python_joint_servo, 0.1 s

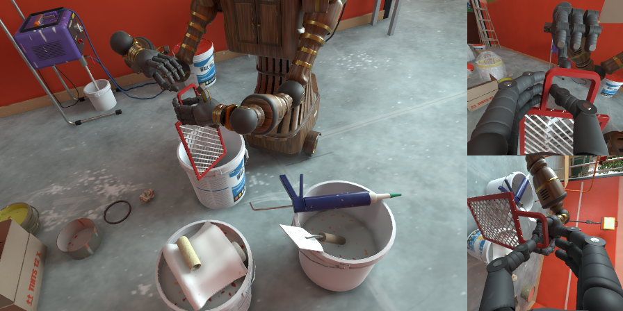R joints 32 15 108 84 -97 -41, 554 -98 734, 13 92 -38, 2 38 93, 31, tips 0 -25 145, 23 24 146, 0 24 146, -23 24 146. L joints 35 -8 81 80 -95 26, 599 -53 687, -8 -99 -8, -100 8 -1, 6, tips 0 15 144, 23 -8 146, 0 -9 146, -23 -11 146. Torso joints 345. Camera 1145 510 1204, -57 -42 -71, -48 87 -13
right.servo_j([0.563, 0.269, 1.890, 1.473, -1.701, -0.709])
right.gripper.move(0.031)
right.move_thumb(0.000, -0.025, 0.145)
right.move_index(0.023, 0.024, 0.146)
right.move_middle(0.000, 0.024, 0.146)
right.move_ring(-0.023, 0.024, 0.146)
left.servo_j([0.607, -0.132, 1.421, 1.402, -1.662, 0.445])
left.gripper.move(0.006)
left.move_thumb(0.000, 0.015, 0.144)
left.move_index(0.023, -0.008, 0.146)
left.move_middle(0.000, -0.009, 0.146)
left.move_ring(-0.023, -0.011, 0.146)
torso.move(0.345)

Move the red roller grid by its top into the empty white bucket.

right.servo_j([0.553, 0.190, 1.892, 1.394, -1.721, -0.721])
right.gripper.move(0.028)
right.move_thumb(0.000, -0.021, 0.144)
right.move_index(0.023, 0.022, 0.146)
right.move_middle(0.000, 0.022, 0.146)
right.move_ring(-0.023, 0.022, 0.146)
left.servo_j([0.608, -0.132, 1.421, 1.401, -1.662, 0.446])
left.gripper.move(0.000)
left.move_thumb(0.000, -0.013, 0.129)
left.move_index(0.023, 0.007, 0.139)
left.move_middle(0.000, 0.007, 0.139)
left.move_ring(-0.023, 0.005, 0.139)
